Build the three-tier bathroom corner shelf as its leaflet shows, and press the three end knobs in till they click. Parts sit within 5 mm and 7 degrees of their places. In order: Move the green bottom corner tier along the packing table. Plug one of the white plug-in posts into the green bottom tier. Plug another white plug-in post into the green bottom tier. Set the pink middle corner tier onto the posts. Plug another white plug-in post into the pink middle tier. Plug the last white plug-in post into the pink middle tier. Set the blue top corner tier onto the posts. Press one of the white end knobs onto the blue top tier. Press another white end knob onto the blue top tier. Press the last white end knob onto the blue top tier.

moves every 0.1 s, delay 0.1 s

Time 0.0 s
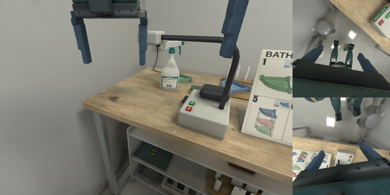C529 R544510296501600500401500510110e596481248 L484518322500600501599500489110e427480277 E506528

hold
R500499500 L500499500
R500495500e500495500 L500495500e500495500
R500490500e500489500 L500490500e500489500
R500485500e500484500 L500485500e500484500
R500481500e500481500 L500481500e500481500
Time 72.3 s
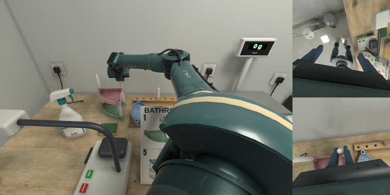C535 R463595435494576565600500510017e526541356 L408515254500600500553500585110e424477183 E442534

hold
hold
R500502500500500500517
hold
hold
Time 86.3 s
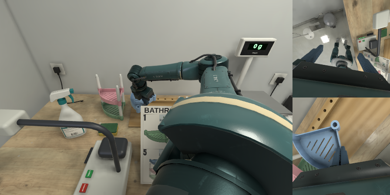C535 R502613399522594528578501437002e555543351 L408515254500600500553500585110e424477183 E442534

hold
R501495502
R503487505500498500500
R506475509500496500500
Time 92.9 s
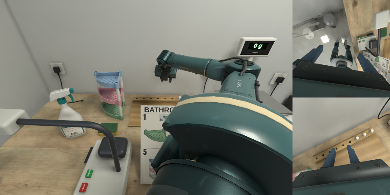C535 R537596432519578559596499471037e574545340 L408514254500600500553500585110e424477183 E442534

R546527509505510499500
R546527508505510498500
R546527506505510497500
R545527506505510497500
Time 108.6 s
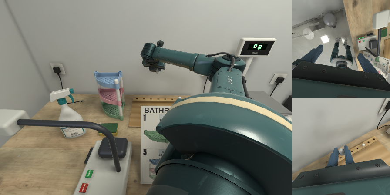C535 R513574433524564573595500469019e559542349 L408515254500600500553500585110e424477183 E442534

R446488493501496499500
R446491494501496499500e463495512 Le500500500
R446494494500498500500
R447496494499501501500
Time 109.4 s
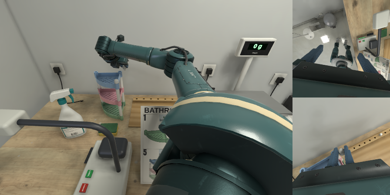C535 R467570428522565573596500471019e521540356 L408515254500600500553500585110e424477183 E442534

R486501499500500501500
hold
R500500500
hold
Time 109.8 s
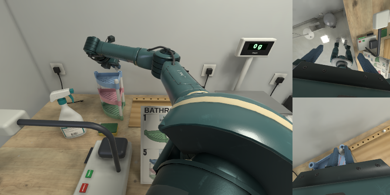C535 R462570427522565573596500471019e517540356 L408515254500600500553500585110e424477183 E442534

R500500501
R502502507
R504503513
R506504516
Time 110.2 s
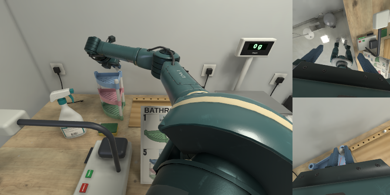C535 R462571430522565572596500470019e516540356 L408515254500600500553500585110e424477183 E442534

R505504515
R502505509
R500506503
R500508500
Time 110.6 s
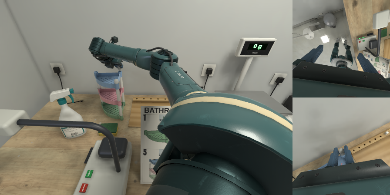C535 R464573434522565572596500471019e515541356 L408515254500600500553500585110e424477183 E442534

R501509500
R501508500
R500508500
R499510500
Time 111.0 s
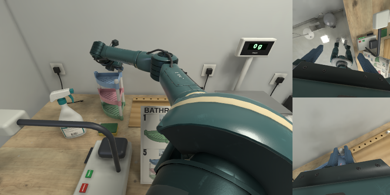C535 R464576434522565573596500471019e516542356 L408515254500600500553500585110e424477183 E442534

R499513500
R499518501
R499521502
R499522502
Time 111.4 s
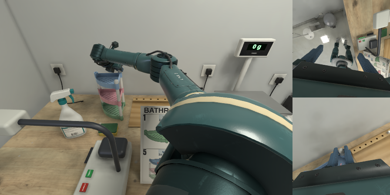C535 R463577435522563574596501471020e515544357 L408515254499600501553500585110e423477184 E442534

hold
hold
R500512501496500500500
R500505500
R500500501
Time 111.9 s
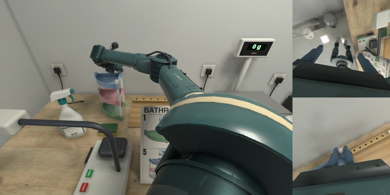C535 R464577435523564574596500471019e515543356 L408515254500600501553500585110e424477183 E442534

R500497500
R500496500
hold
hold
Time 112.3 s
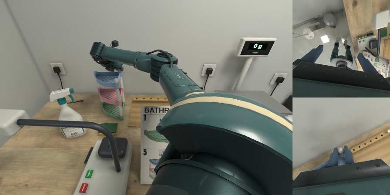C535 R464576434522565572596500470019e516542356 L408515254500600500553500585110e424477183 E442534

hold
R499502499
R500505499500500500518
R500504500
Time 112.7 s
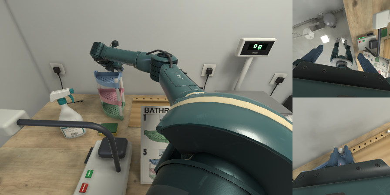C535 R464577434522565573596500471019e516543356 L408515254500600500553500585110e424477183 E442534

hold
hold
R500499499
R499492494
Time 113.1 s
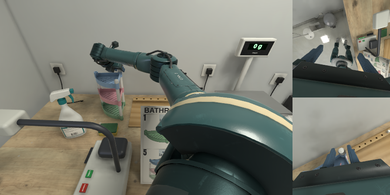C535 R464577434522565572596500471037e516543356 L408515254500600500553500585110e424477183 E442534

R499483489
R508476486499499500500
R521475485498497500500e532488502
R535478488497496501500
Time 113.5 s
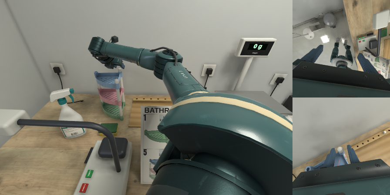C535 R467568428521566572596500473037e523539356 L408515254500600500553500585110e424477183 E442534

R545483491496495501500
R549489494496494501500
R550494496497494501500
R550501500499493501500
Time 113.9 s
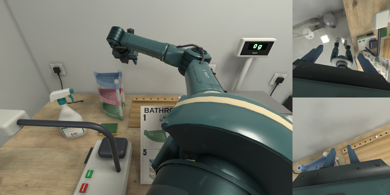C535 R488563425514570570598500481037e546539354 L408515254500600500553500585110e424477183 E442534

R548510505500493500500
R545519510502493499500
R542526512504493499500
R539531513505493500500
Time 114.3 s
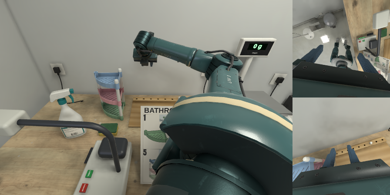C535 R507570428506567574600500492037e565542346 L408515254500600500553500585110e424477183 E442534

R536533512504494500500
R536535510503498500500
R535536509501502500500e515502490
R536537508500505500500e509502494
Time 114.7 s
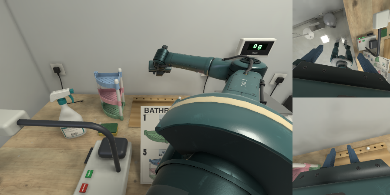C535 R523585433503564577600500496037e575542339 L408515254500600500553500585110e424477183 E442534

R537538506500507500500e506501496
R536538505500508500500e504500498
R536539504499508500500e500501500
R535539504499507500500e498501502 Le500500500
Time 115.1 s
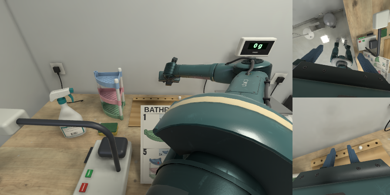C535 R539601435511565575599500485037e577542338 L408514254500600500553500585110e424477183 E442534

R534539504499507500500
R533537504499507500500
R532535503500507499500
R525528502500505499500
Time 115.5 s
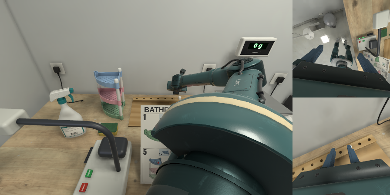C535 R554618437519566573597500475037e573543341 L408514254500600500553500585110e424477183 E442534

R518520502500504500500
R510510501
hold
hold
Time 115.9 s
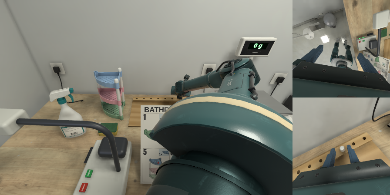C535 R559624437522566572596500471037e571543342 L408514254500600500553500585110e424477183 E442534

hold
R502509505499500500500
R503517511
R503519513
R503518511
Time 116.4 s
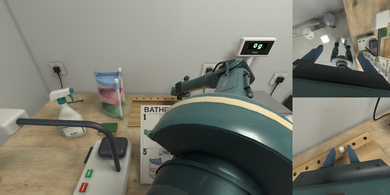C535 R560628440522567571596500471037e565546346 L408514254500600500553500585110e424477183 E442534

R502511507
hold
hold
R500499499500500500463
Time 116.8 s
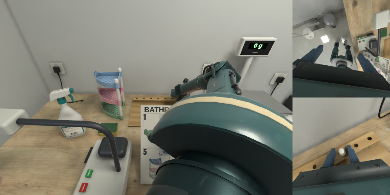C535 R560632443522567571596499471037e562547348 L408514254500600500553500585110e424477183 E442534

hold
R500500500
hold
hold
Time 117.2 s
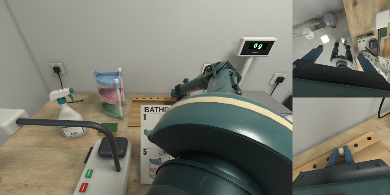C535 R560632443522567571596499471020e562547348 L408514254500600500553500585110e424477183 E442534

hold
R500499500
R500490500
R499481499
R490475495
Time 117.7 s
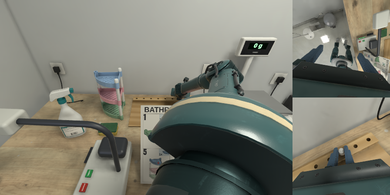C535 R560628442522567571596499471019e565546346 L408514254500600500553500585110e424477183 E442534

R479471492500498500500
R470467489500497500500
R466466487500497500500
R465465486500497500500
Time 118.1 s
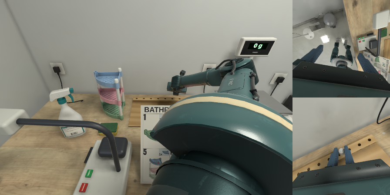C535 R548614438519566572597499474019e572543342 L408514254500600500553500585110e424477183 E442534

R464465486500497500500
R464465487501497500500
R463465487501497500500
R462465487500497500500
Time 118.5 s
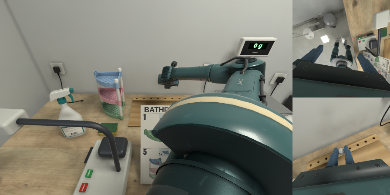C535 R532598432516565574598500479019e574542340 L408514254500600500553500585110e424477183 E442534

R462466488500497500500
R460468488500497500500
R458470489500497500500
R456471490500495500500
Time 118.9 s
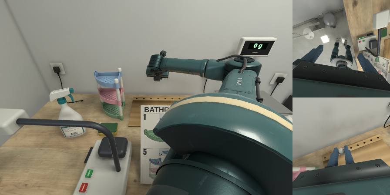C535 R515583427513565575599500483019e569542343 L408514254500600500553500585110e424477183 E442534

R455473491500493500500
R453474493499491500500
R452476493498489500500e476496512
R451479494498488500500e474494512
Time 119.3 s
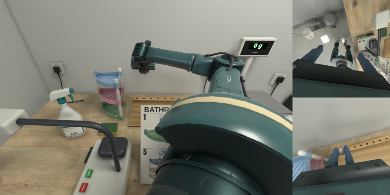C535 R495572423503566575600499497019e560542349 L408515254500600500553500585110e424477183 E442534

R449481495498488500500e471493512 Le499498499
R448483496498487500500e469494510
R447485497498487501500e467495510
R446488498498487501500e466495508
